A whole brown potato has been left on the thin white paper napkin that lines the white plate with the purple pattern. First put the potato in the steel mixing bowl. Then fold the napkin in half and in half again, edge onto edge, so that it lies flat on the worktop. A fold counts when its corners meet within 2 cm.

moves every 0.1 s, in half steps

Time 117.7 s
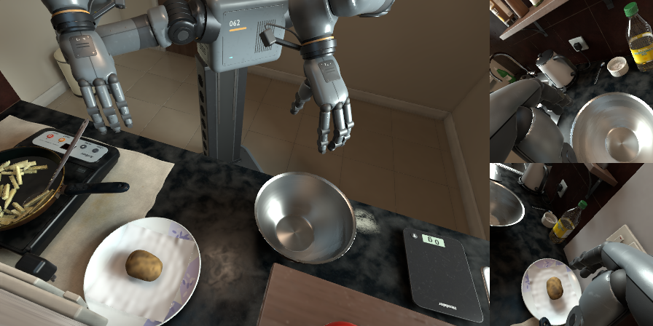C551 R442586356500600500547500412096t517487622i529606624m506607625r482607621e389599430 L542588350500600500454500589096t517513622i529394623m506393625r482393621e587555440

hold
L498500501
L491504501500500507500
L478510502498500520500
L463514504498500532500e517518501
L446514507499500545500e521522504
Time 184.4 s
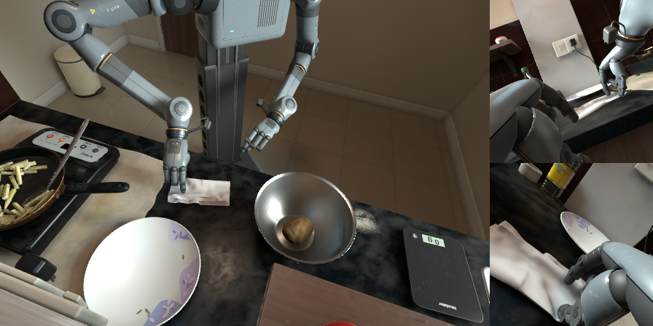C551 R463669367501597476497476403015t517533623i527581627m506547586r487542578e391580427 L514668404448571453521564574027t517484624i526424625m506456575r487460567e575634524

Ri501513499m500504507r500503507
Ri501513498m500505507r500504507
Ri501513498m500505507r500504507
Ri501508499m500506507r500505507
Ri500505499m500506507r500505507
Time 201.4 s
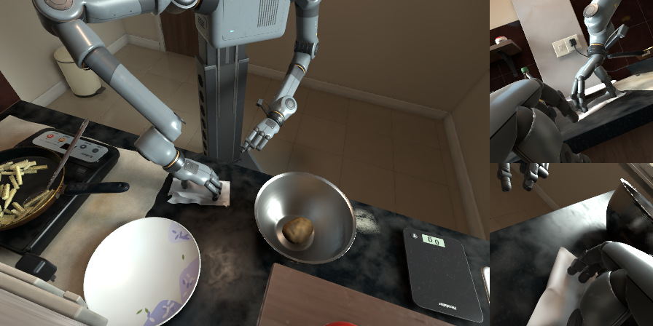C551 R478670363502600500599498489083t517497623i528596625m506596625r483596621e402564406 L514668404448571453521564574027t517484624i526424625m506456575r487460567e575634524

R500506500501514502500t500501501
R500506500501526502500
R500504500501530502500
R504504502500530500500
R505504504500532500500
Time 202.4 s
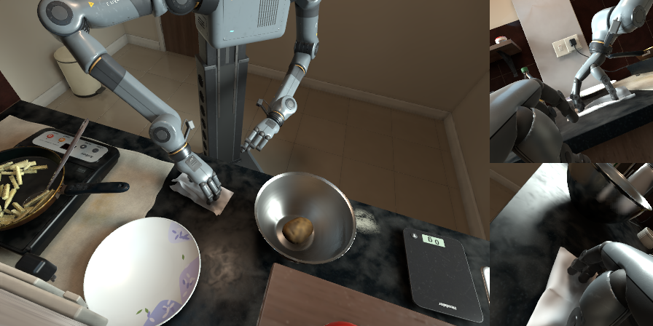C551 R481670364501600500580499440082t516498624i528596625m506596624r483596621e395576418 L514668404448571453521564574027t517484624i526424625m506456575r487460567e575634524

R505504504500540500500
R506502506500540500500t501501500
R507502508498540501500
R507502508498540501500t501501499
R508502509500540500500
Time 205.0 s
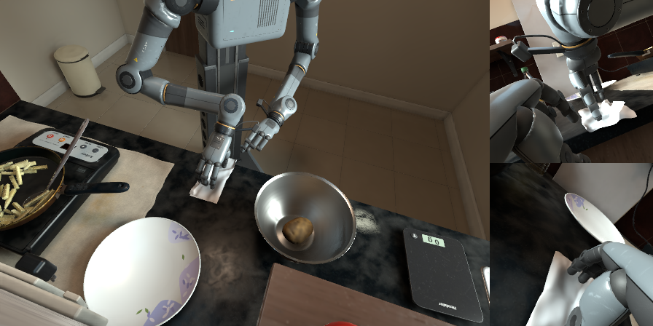C551 R490669376495599489458488410082t517498624i528596625m506596625r483596621e419626437 L514668404448571453521564574027t517484624i526424625m506456575r487460567e575634524

hold
hold
hold
hold
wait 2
R499482498
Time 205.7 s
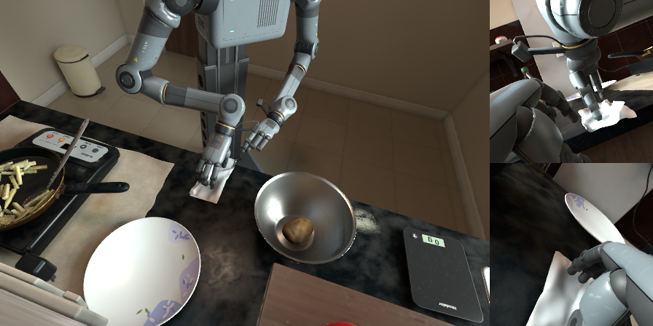C551 R490669376495599489458488410083t517497623i528596625m506596625r483596621e419626437 L514668404448571453521564574027t517484624i526424625m506456575r487460567e575634524

R498462501t500500501
R497458507496496498500
R494466517492492495500
R488472530488488491500t500501500
R483476542482482485500
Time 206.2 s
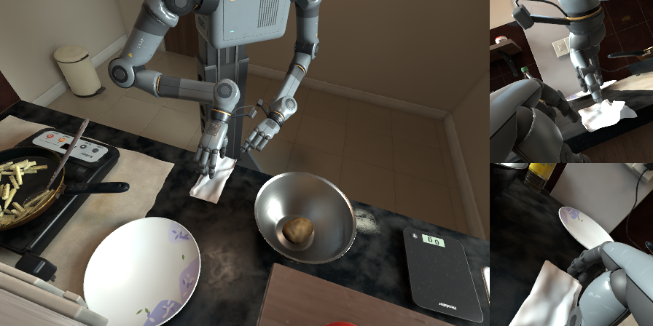C551 R489659380501598482464483408082t517497624i528596625m506596625r483596621e413622440 L515668404448571453521564574027t517484624i526424625m506456575r487460567e575634524

R481478551480478482500e420436541
R481480553478476483500e422424537
R482484552478476483500e427416534
R484488551480476482500
R484498551478480483500
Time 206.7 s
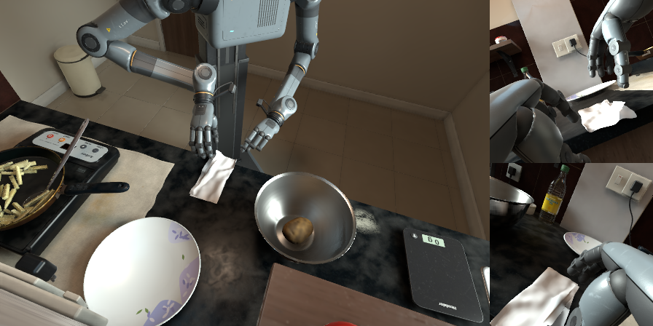C551 R484654394522591465481469407082t517497624i528596625m506596625r483596621e394602450 L514668404448571453521564574027t517484624i526424625m506456575r487460567e575634524

R486510555475482485500
R485524558471488490500
R486538559467492492500
R489548560467494492500
R492550556467494492500
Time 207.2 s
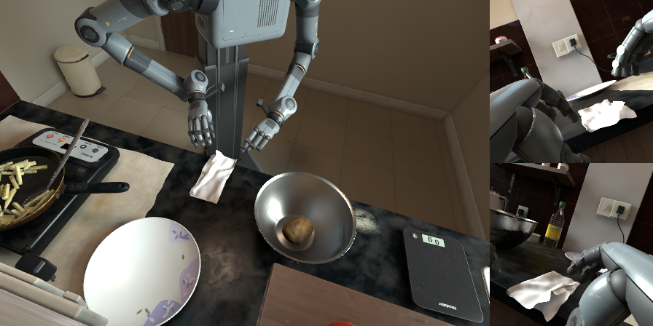C551 R481663409534575443485445418082t517497624i528596625m506596625r483596621e391597459 L514668404448571453521564574027t517484624i526424625m506456575r487460567e575634524

R494540545473496493500
R495528531483496494500
R498516515492498498500
hold
R502500499500500500500
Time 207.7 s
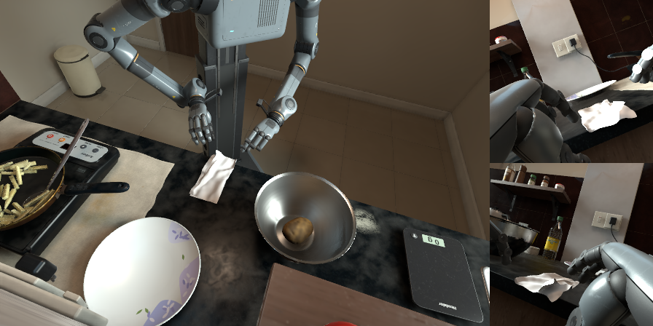C551 R480668414537567436485436425082t517497624i528596625m506596625r483596621e394603462 L514668404448572453521564574027t517484624i526424625m506456575r487460567e575634524

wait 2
Rt500499500i500501500m500495499r500499500
Rt500496500i500505500m500474492r502483498
Rt500492499i501508499m500458475r504455481
Rt500491498i501508499m500458459r504447457
Rm500473460r502463451
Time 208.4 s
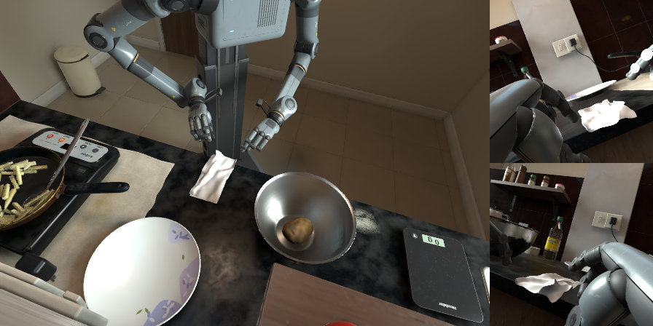C551 R481668414538567436485436425074t517492623i529602624m506562610r486565613e394603462 L514668404448571453521564574027t517484624i526424625m506456575r487460567e575634524

Rr501486467
hold
Rm500499496r500500494
hold
hold
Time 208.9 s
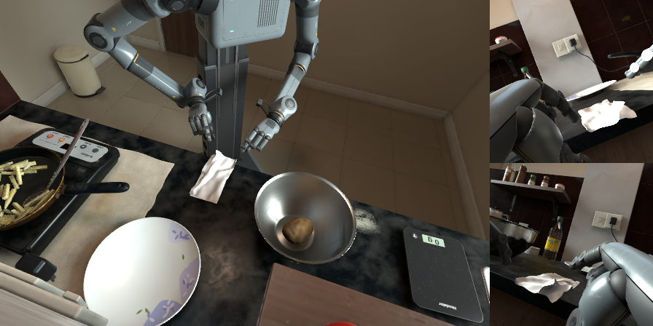C551 R480668414538567436485436425071t517487622i529606624m506544576r487540568e394603462 L514668404448571453521564574027t517484624i526424625m506456575r487460567e575634524

hold
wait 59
Rt501502501i500497501
R510498497t500513502i499490501 L495502496
R520496495t500518502i498485501 L489506493
R526496494i499487500 L485510490
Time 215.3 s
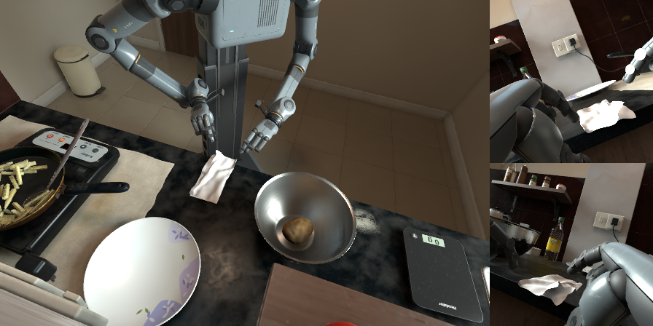C551 R483667414538567436485436425051t517501624i528593625m506544575r487540567e395604462 L513669403448571453521564574027t517484624i526424625m506456575r487460567e574634523

R528496493t500510500i499489500 L484512489
R527496491t500510500i499488500 L482510490
R524496490t500507500i499487500 L482510490
R516500488i500495500 L484510489
R508504486t500502500i500495500e506508487 L484510489
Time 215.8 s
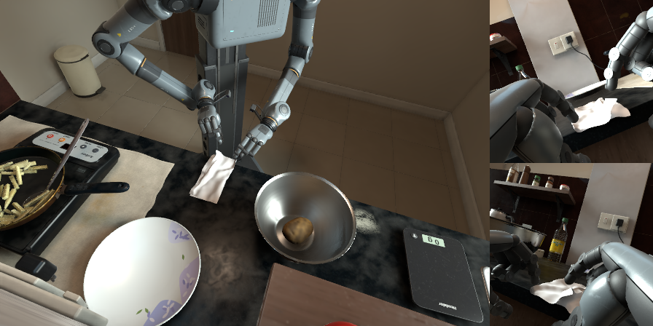C551 R489667411538567436485436425033t517512624i526579625m506544575r487540567e398608462 L508672400448571453521564574027t517484624i526424625m506456575r487460567e569636520

R501508483i500498500 L484508489
R497510483t500501500 L487508489
R495508484t500502500 L491504489
R496508486t500499500i500499500 L494502490
R496510486t500505499i499494499m500500499r500500499 L494500490
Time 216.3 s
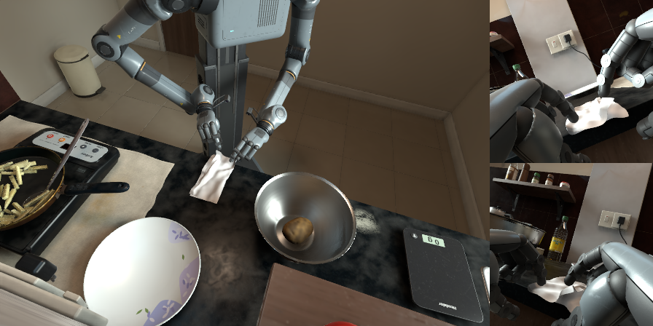C551 R489669406538567436485436425031t517513624i526576625m506544575r487540567e398609459 L505674397448571453521564574027t517484624i526424625m506456575r487460567e566637517

R495510484t500502500i500499500 L496500489
R495508484t500505500i500497500 L496500489
R495508484t500501500i501503500 L496500489
R495508484m500500501 L498498489
R496508486i500503500 L499496491
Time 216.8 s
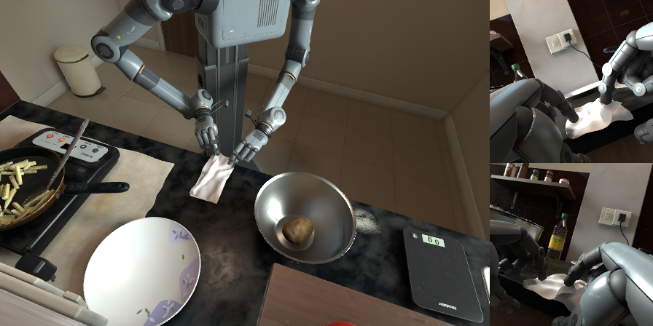C551 R487671402538567436485436425026t517517624i526575624m506544575r487540566e399610457 L504673394448571453521564574027t517484624i526424625m506456575r487460567e565637513

R496504486r500500501 L500494496
R496502486 L499494498
R497496490 L500492500
R498492497 L500492500
hold
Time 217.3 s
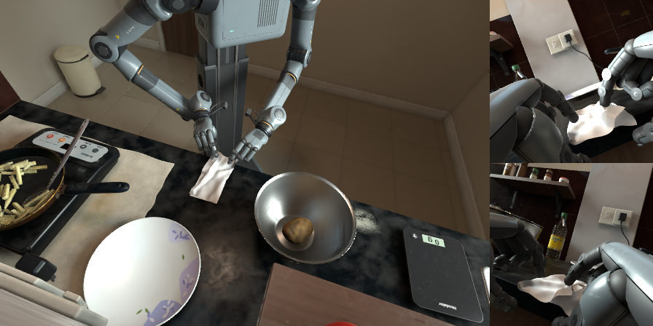C551 R487671400538567436485436425027t517517624i526576625m506544575r487540567e398609456 L504672393448572453521564574027t517484624i526424625m506456575r487460567e567637513

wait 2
Rt500505500i500496500 Lt500492500i499505500
hold
Ri500496500
Rt500504500i500496500 Lt500494500i499505500
Rt500504500i500496500 Lt500495500i499505500
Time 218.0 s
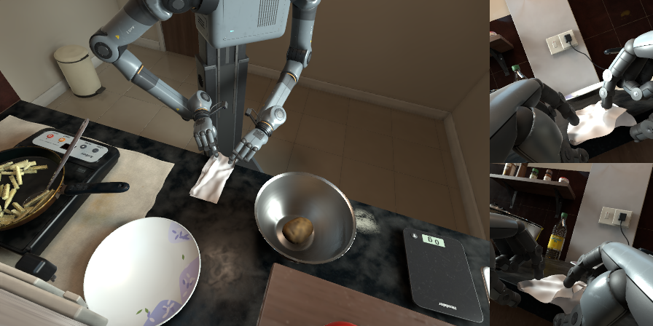C551 R487671400538567436485436425020t517522624i526572625m506544575r487540567e398609456 L504672393448571453521564574016t517476624i526429625m506456575r487460567e567637513

Ri500496500 Lt500495500
Rt500504500i500496500 Lt500495500i499505500
Rt500504500i500496500 Lt500495500i499505500
Rt500504500i500496500 Lt500495500i499505500
Rt500504500i500496500 Lt500495500i499505500
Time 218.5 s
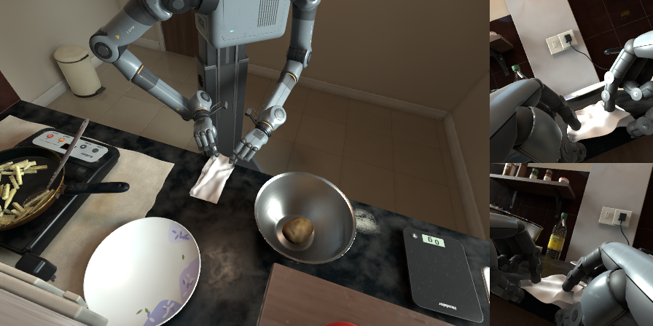C551 R487671400538567436485436425011t517527624i525566625m506544575r487540567e398609456 L504672393448571453521564574005t517468624i525437625m506456575r487460567e567637513

Rt500504500i500496500 Lt500495500i499505500
Rt500504500i500496500 Lt500495500i499505500
Rt500504500i500496500 Lt500494500i499506500
Rt500504500i500496500 Lt500494500i499506500
Rt500504500i500495500 Lt500494500i499506500
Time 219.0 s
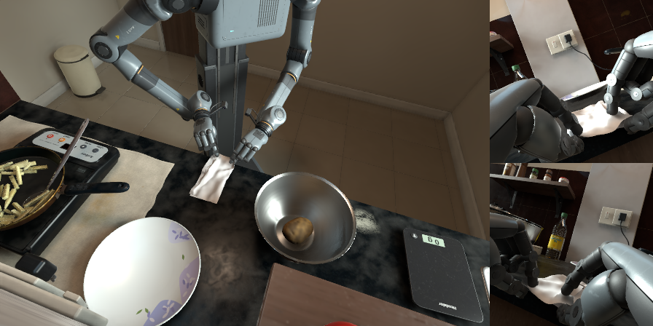C551 R487671400538567436485436425003t517533624i525560625m506544575r487540567e398609456 L504672393448571453521564574000t517461624i524445625m506456575r487460567e567637513

Rt500504500i500495500 Lt500494500i499506499
Rt499505500i499495500 Lt500493499i499508498
Rt499505500i499495500 Lt501493498
Rt500505500i500495500 Lt501490496i499511496m500500497r500500497
Rt500505500i499495499 Lt502489496i499511496
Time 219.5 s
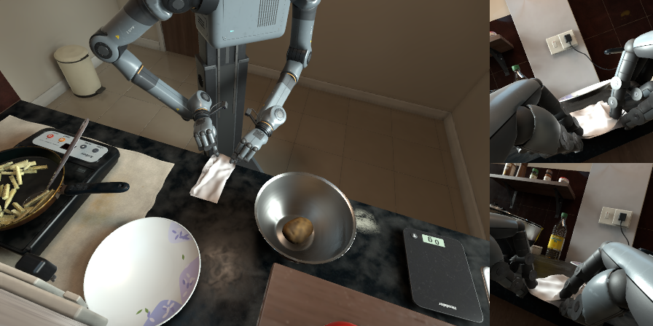C551 R487671400538567436485436425000t517539624i524553625m506544575r487540567e398609456 L504672393448571453521564574000t516460625i524447626m506456575r487460567e567637513

Rt500506500i499494499 Lm500500497r500500497
Rt500507499i499494498 Lt502489497m500500497r500500497
Rt501505498i500495498m500500499r500500499 Lm500500497r500500497
Rt502511497i499490497m500500497r500500497 Lm500500497r500500497
Lm500500497r500500497
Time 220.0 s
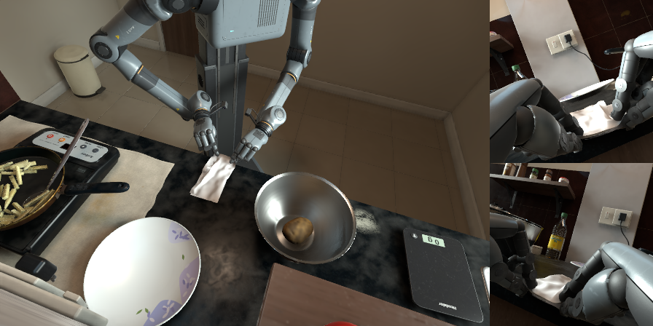C551 R487671400538567436485436425000t515539625i524550625m506544574r487540566e398609456 L504672393448571453521564574000t515459625i524447626m506456570r487460561e567637513

Rm500500497r500500497 Lm500500497r500499498
R500492496504500500500m500500497r500500497 L498492497504500500500
R498478489512500497500m500500497r500500497 L496476489512502497500m500499498r500499499
R495470484520500495500m500500497r500500497 L494466482519502496500
R494468478525500495500m500500497 L494466478522500494500
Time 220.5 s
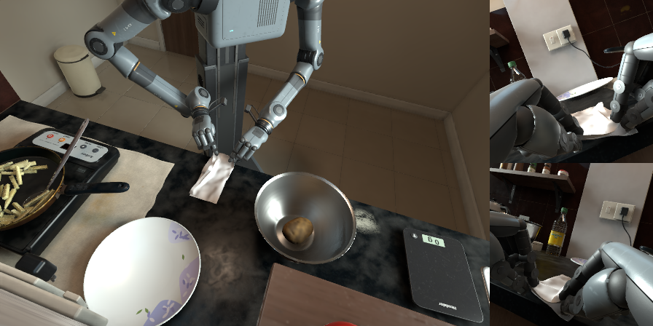C551 R486667398539571442483443419000t515541625i524552625m506544570r487540561e395605455 L503667392449576459522558579000t515459625i524447626m506456566r487458559e580634503

R493466472527500495500m500500497r500501498 L492464475528500493500
R491462468532502495500 L490462471533500492500
R492464470531502493500 L493468472532500491500
R492474479523500496500m500500499r500501499 L494476478524500490500
R496482489512500497500 L496482489515500494500
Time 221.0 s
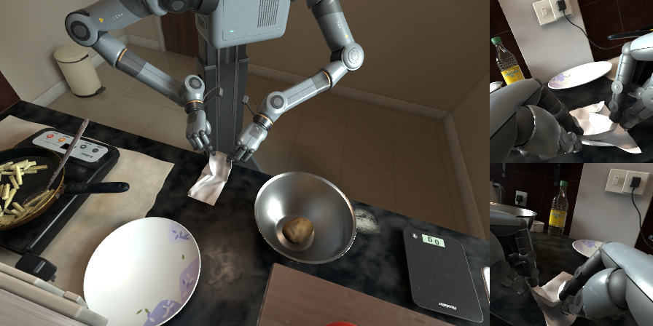C551 R484659391543582462481467407000t515541625i524552625m506544567r487541559e389592449 L502660385456587480525533591000t515459625i524447626m506455566r487458559e600613470

hold
hold
R501500502500500500500 L500498500
hold
hold
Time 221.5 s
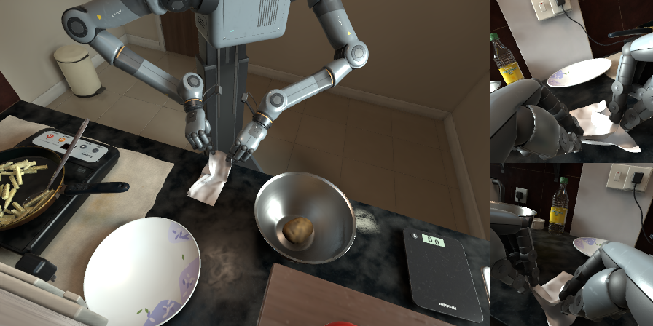C551 R484658391543583464481469407000t515541625i524552625m506544566r487542559e389591449 L501659385457588482525531592000t515459625i524447626m506455566r487458559e601611467

hold
R500500500
hold
hold
hold
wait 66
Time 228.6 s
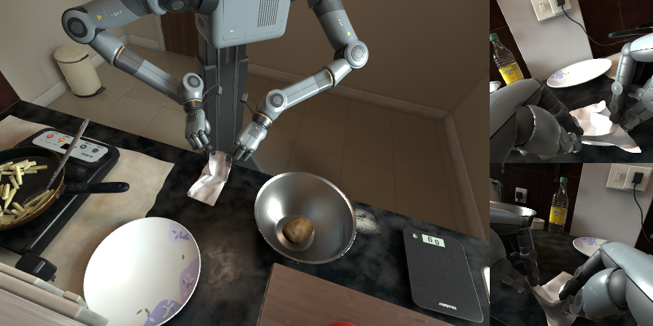C551 R484658391543583464481469407000t515541625i524552625m506544566r487542559e389591449 L501659385457588482525531592000t515459625i524447626m506455566r487458559e601611467

R502508508492500502500 L503508510492500502500
R504516519483500503500 L507516519482500506500
R508522530475500505500 L509524527475500508500
R510526536469500507500 L511528533468500509500
R512530535468500505500e525548518 L511532533468500509500
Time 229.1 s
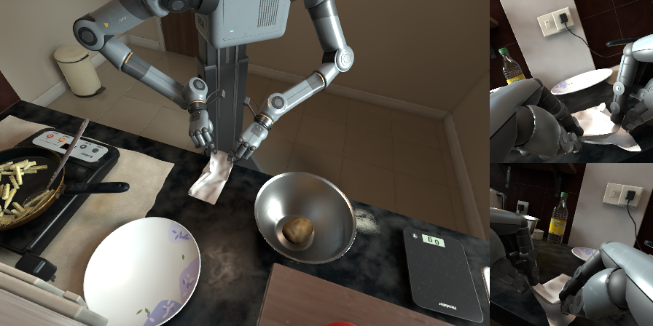C551 R485662396540577450482453414000t515541625i524551625m506544566r487542559e392600454 L503663389452581467524548585000t515459625i524447626m506455566r487458559e595625487

R508530530471500506500e524544513 L509534532472500507500
R506526522477498504500 L507532524477500504500
R505520516483498503500 L507526516481498504500
R502512508491500501500 L506516510
Le467504519
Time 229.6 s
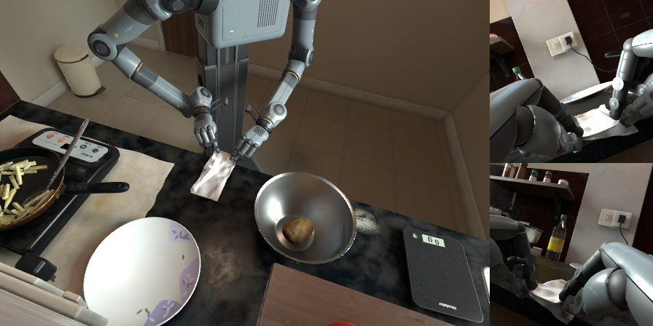C551 R487668401538567436484436425000t515541625i524551625m506544566r487542559e397608457 L504669395449572453521564574000t515459625i524447626m506455566r487458559e568637514

R502500499
hold
hold
hold
hold
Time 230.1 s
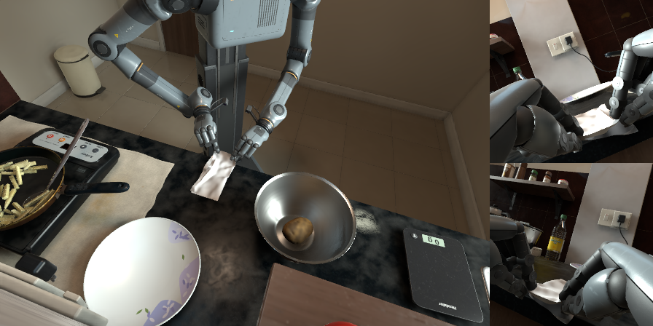C551 R487668401538567436484436424000t515541625i524551625m506544566r487542559e397608457 L504669395448572453521564574000t515459625i524447626m506455566r487458559e567637514

hold
R503496505i499492497
R506494510t502499499i500502500m500500502r500499502
R505494513498500501500t502480501i502521502m500500506r500499505
R504494511t503473500i503531501m500499508r500498507
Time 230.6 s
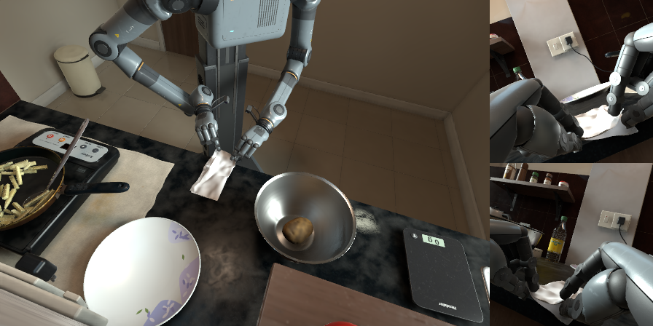C551 R488667403537567435485436425003t516533625i525561626m506544570r487541562e397608458 L504669395448571453521564574000t515459625i524447626m506455566r487458559e567637514

R503494510t501469499i502526500m500500507r500500506
R502494511t500479498i502519498r500500504
R502494511
R502496508
R501500506
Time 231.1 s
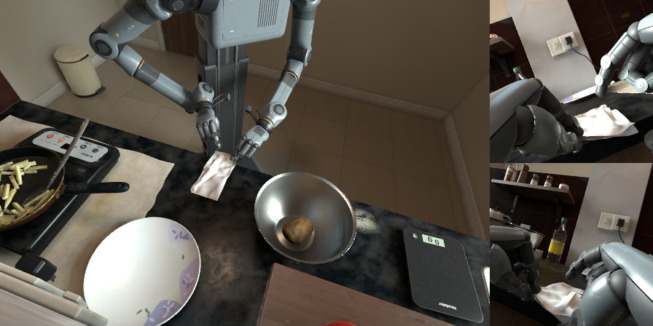C551 R489666405537567435485436425042t517507623i527586625m506544575r487541567e397608459 L504669395448571453521564574000t515459625i524447626m506455566r487458559e567637514

hold
R501504502
R501506502
R499506498
R500506496
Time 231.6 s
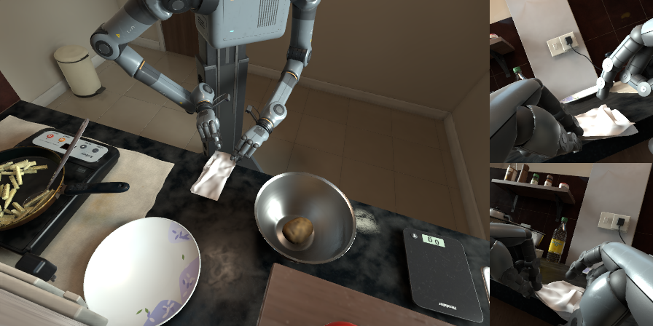C551 R488667406537566435485436425042t517506623i527586625m506544575r487541567e398609459 L504669395448571453521564574000t515459625i524447626m506455566r487458559e567637514

R499508494
R499508494
R499506494
R499506494
R499508494
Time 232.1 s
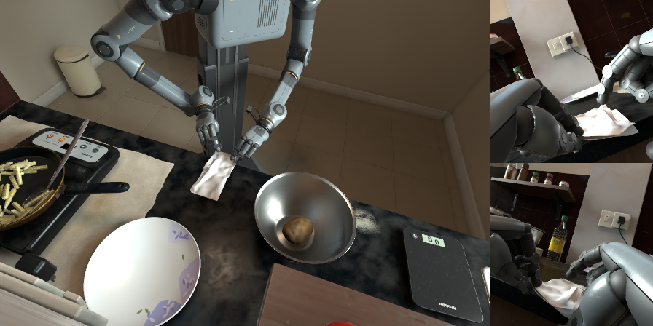C551 R488669404538566435485436425042t517506623i527586625m506544575r487541567e398609459 L504669395448572453521564574000t515459625i524447626m506455566r487458559e567637514

R499508494
R499504494
R498500492
R498498492
R499498494
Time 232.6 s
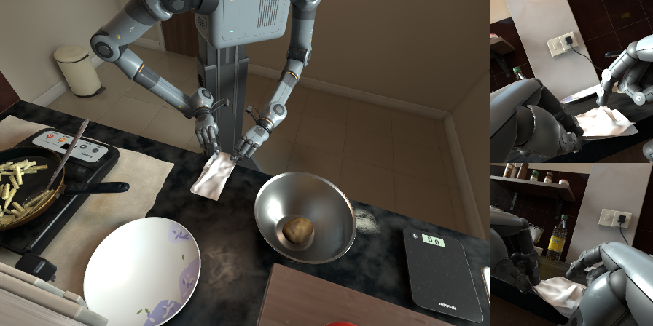C551 R488670402537567435485436425042t517506623i527586625m506544575r487541567e398609458 L504669395448572453521564574000t515459625i524447626m506455566r487458559e567637514

hold
hold
R500500500
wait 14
R500504496t500507500i499495500
R499508494t500512500i499489500
R499510494t500513500i499488500
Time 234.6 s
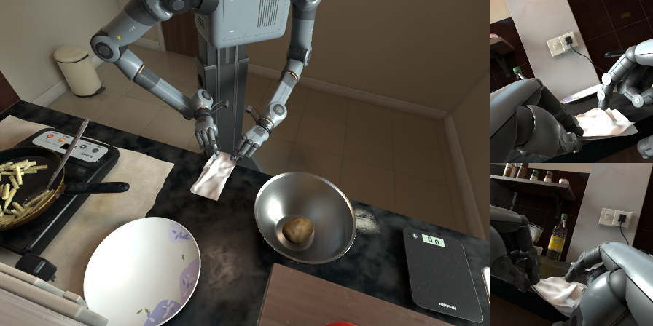C551 R487671401537566435485436425031t517514623i526579625m506544575r487541567e398610457 L504669395448571453521564574000t515459625i524447626m506455566r487458559e567637514

R498508492t500510500i499488500
R498506492t500507500i499488500
R498504492t500506500i499488500
R497502490t500508500i499494500
R497500490t500509500i499495500
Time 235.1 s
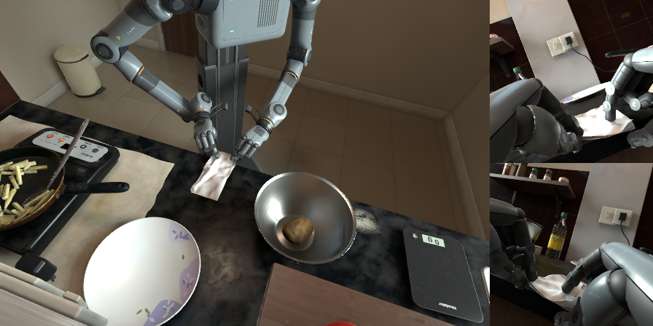C551 R487672398537566435485436425012t517525624i525564625m506544575r487541567e399610456 L504669395448571453521564574000t515459625i524447626m506455566r487458559e567637514

R500498496t500505499i499492498m500500499r500500499
R502494503t500499500i500498500m500499500
R501492506t500502500
R501492506t501509498i499492497m500500499r500500499
R501494506t502520494i498481492m500500497r500500497
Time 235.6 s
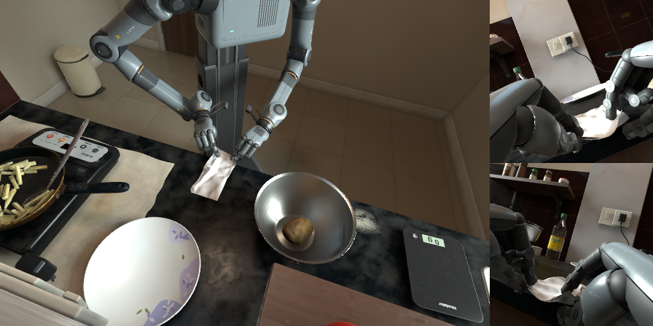C551 R487670399537567435485436425000t517533623i524556623m506544574r487541566e398609456 L504669395448571453521564574000t515459624i524447626m506455566r487458559e567637514

R501496506t502521493i498479491
R502498508t501512496i499490496m500500497r500500497
R502498508t501507498i500494498m500500497r500500497
R502498508t501504499i500496499m500500497
R501500506t501502500i500498500m500500497r500500497
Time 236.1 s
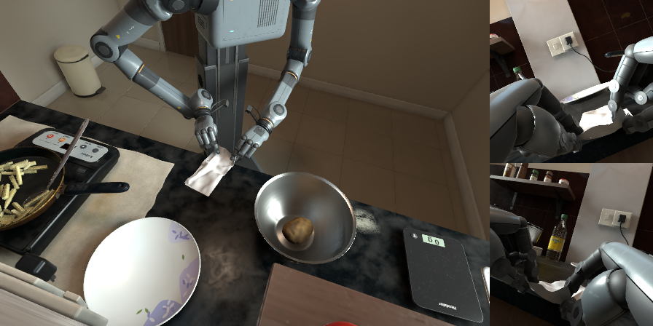C551 R487670401537567435485436425000t517537622i524552622m506544569r487541561e398609457 L504669395448571453521564574000t514459624i524447626m506455566r487458559e567637514

Rt500500501i500500501m500500497r500500497
Rt500499501i500501501m500500497r500501498
Rm500501498
Ri500501501m500500501r500501501
Rt500499501m500500503r500500503
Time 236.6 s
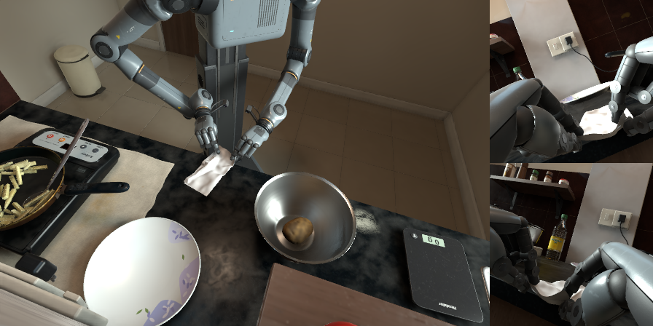C551 R487670401537567435485436425000t517536623i524553624m506544567r487542559e398609458 L504669395448571453521564574000t514459624i524447626m506455566r487458559e567637514

Ri500501501m500500504
Rm500500503r500499503
Rt500496500i501508500m500500506r500499505
Ri501508500r500499505
hold
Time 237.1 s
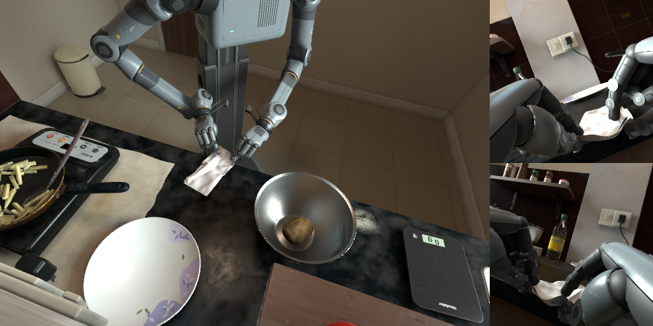C551 R487670401537567435485436425003t517532623i525560624m506544574r487540566e398609458 L504669395448572453521564574000t514459624i524447626m506455566r487458559e567637514

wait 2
Rt500503500i500499500
Rt500505500i500496500
hold
Rt500504500i500496500
Rt500504500i500496500
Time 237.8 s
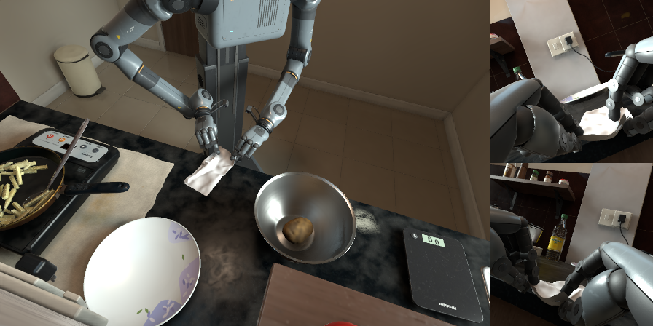C551 R487670401537567435485436425000t517536623i524558625m506544575r487540567e398609458 L504669395448571453521564574000t514459624i524447626m506455566r487458559e567637514

Ri500496500
Rt500504500i500496500
Rt500504500i500496500
Rt500504500i500496500
Rt500505500i499495499 Le510498497
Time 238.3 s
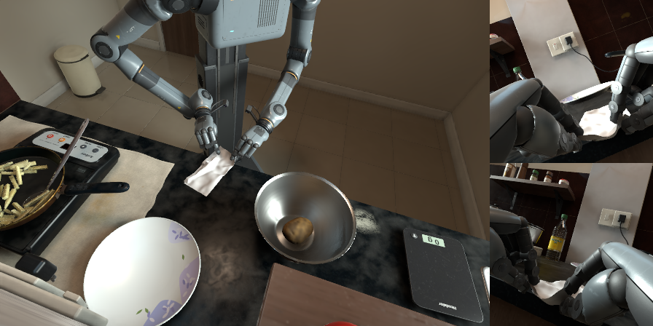C551 R487670401537567435485436425000t516540624i524554626m506544575r487540567e398609458 L504669395448572453521564574000t514459624i524447626m506455566r487458559e567637514

Rt500506500i499493499 Le516498495
Ri500495498 Le516498495
Rt501507498i499492498m500500499r500500499
Rt502512496i499489496m500500497r500500497 Le510498497
Rt502513496i499489496 L500500500
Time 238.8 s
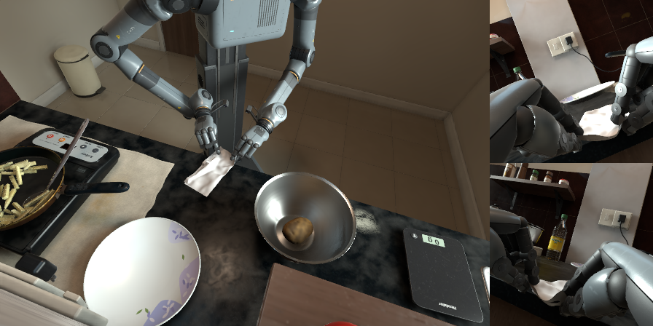C551 R487670401537567435485436425000t515539625i524553626m506544574r487540566e398609458 L504669395448571453520564574000t514459624i524447626m506455566r487458559e570637513

R500494500m500500497r500500497 L500496500
R499488498m500500497r500500497 L499490498
R498484497503502498500m500500497r500500497 L497484495
R497484495507504496500m500500497r500500497 L496480493504502500500
R496482493512508493500m500500497r500501498 L495478491511504498500e550488463
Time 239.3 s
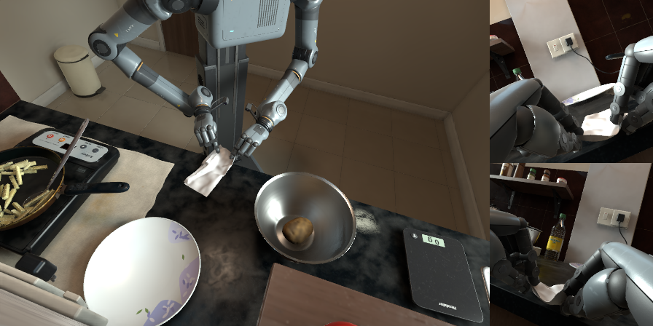C551 R487667401538567437483438424000t515540625i524553626m506544569r487540561e397608458 L504666394448572454521563575000t514459624i524447626m506455566r487458559e574636511

R495482491521512488500m500500497r500501498 L496478489515506498500e563482446
R497482490526516485500 L495480487520506498500e568474434
R496484489528518484500r500501499 L495480487520506498500e567466425
R493484488525518483500 L494480485520506498500e561462422
R493486488525518483500 L494484485521506497500
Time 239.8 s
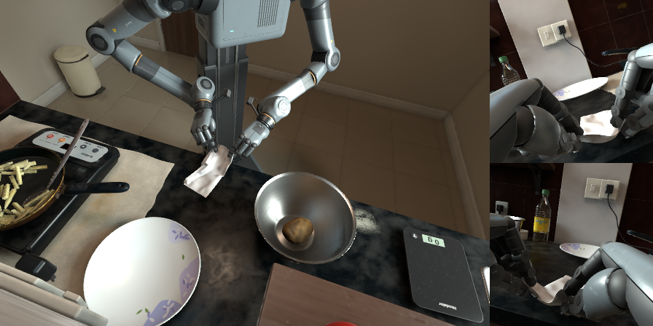C551 R486663398540575447464460416000t515540625i524553626m506544566r487542559e395605461 L502661391448580469526549583000t514459624i524447626m506455566r487458559e591629493

R492486486526518485500 L491482485520506495500
R492486486526518485500 L493484484519506496500
R492488486525518483500e497494502 L491484482520506498500
R492488486525516483500e497494499 L491486482521506497500
R491490485526516485500e499496503 L491488482520506495500
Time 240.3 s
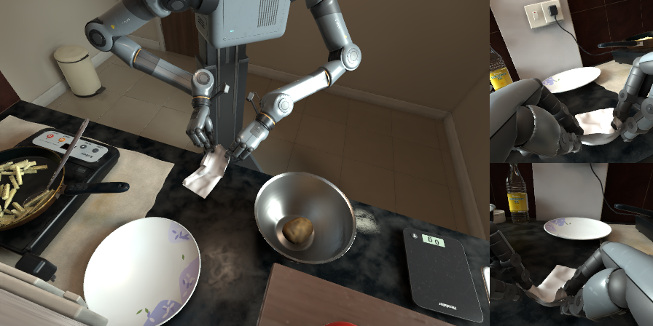C551 R484659395545580460446488417000t515540625i524553626m506544566r487542559e394603463 L500657387450585488532532589000t514459624i524447626m506455566r487458559e600615473

R491492485526518485500e500502504 L491490482520506495500
R491490485526518485500e501502502 L489488481520506498500
R491492485528518484500 L489488481520506498500
R489494486526518482500 L488490479520506498500
R489496486525516483500 L489494478521506497500
